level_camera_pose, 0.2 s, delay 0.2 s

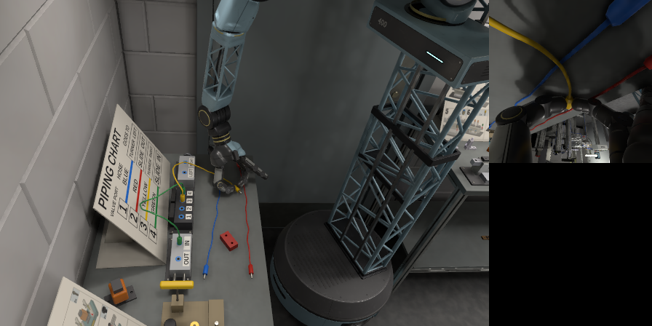R 59 948 876, 34 87 -36, 77 -3 64, 6, tips 0 -18 157, 30 123 159, 0 12 160, -30 110 169. Camera 955, 6 68 73, 100 -9 0
R515737469534587464577497564006t500500500i500500500m500500500r500500500

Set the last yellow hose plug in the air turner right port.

R514725469530590468575498566000t500509495i500487509m500483490r500497502
